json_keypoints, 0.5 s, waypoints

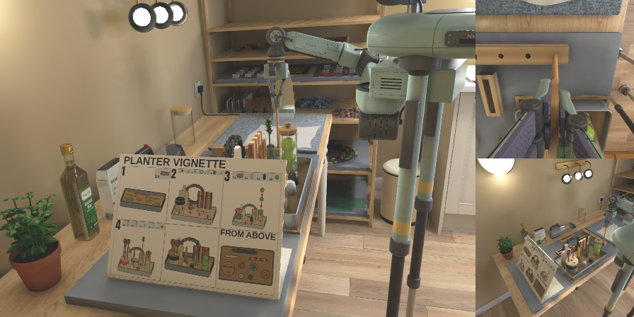R 659 -147 249, -3 8 -100, -94 -34 0, 5. Base. Camera -116 1152 625, 56 -74 -37, -81 -58 -7
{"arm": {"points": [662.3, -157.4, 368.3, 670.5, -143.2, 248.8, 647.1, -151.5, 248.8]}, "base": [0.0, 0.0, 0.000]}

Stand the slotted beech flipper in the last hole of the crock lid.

{"arm": {"points": [654.7, -153.4, 431.9, 660.8, -139.6, 312.5, 642.0, -146.3, 312.4]}, "base": [0.0, 0.1, 0.000]}
